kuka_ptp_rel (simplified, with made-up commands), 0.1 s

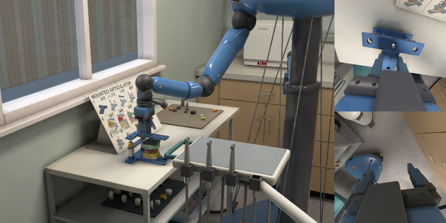R joints 45 -1 114 0 -114 -45, 319 -455 883, 0 0 -100, 0 -100 0, 94. L joints 87 33 75 0 -107 -57, 107 756 925, 0 0 -100, 50 -87 0, 40. Torso joints 711. Base. Camera -1419 1698 1563, 79 -55 -29, -57 -82 -1

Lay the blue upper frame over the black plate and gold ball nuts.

L: PTP_REL {A1 0.03, A2 -0.12, A3 -0.38, A4 0.00, A5 0.50, A6 -0.03}
L: GRIP(30.7)
